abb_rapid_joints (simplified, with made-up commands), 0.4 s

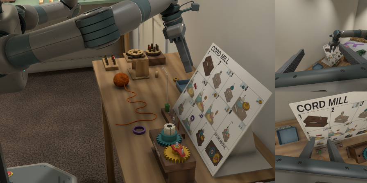R joints 116 38 -106 88 -89 85 70, 729 -288 206, 30 -15 -94, -38 -93 3, 44. L joints 73 53 -17 139 -102 67 45, 499 159 469, 68 -73 -7, -72 -68 12, 128. Torso joints 570. Base. Camera 320 -1430 727, 17 87 -46, 98 -20 -2
T_ROB_R: MoveAbsJ [115.9,37.6,-106.2,88.0,-89.2,85.5,70.0], v10, fine, tool0;
T_ROB_R: g_MoveTo 44.0;
T_ROB_L: MoveAbsJ [73.5,52.9,-16.5,139.1,-101.6,66.7,45.5], v10, fine, tool0;
T_ROB_L: g_MoveTo 128.0;
Set_torso [570.4];
Set_base [0.0,0.0,0.0];

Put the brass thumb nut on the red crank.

T_ROB_R: MoveAbsJ [110.4,21.1,-101.4,72.3,-80.9,86.1,54.3], v400, fine, tool0;
T_ROB_L: MoveAbsJ [73.5,52.9,-16.5,139.0,-101.5,66.7,45.4], v10, fine, tool0;
Set_base [0.0,0.1,0.0];
